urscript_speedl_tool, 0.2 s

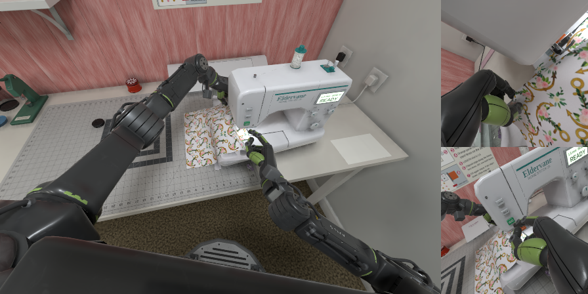R 65 424 308, -70 41 59, 59 -13 79, 0, tips 32 78 95, 29 110 121, 5 40 64, -10 37 59, -22 37 55. L 26 482 601, 1 98 22, -98 5 -19, 0, tips 19 -45 122, 18 -59 124, 6 -45 62, -10 -43 56, -22 -42 51. Base. Head 8 53. Camera 580, 0 80 60, 100 0 0

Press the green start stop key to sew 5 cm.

speedl(in_tool([0.000, 0.000, 0.000, 0.00, 0.00, 0.00]), a=5) # right
rq_move(255) # right
set_thumb([0.000, 0.000, 0.000]) # right
set_index([0.000, 0.000, 0.000]) # right
set_middle([0.000, 0.000, 0.000]) # right
set_ring([0.000, 0.000, 0.000]) # right
set_little([0.000, 0.000, 0.000]) # right
speedl(in_tool([-0.005, -0.003, -0.016, 0.00, 0.00, 0.00]), a=5) # left
rq_move(255) # left
set_thumb([-0.001, 0.029, 0.015]) # left
set_index([-0.005, -0.024, 0.011]) # left
set_middle([0.000, 0.000, 0.000]) # left
set_ring([-0.002, 0.003, 0.005]) # left
set_little([0.000, 0.000, 0.000]) # left
set_base([0.000, 0.000, 0.00])
set_head([0.00, 0.00])
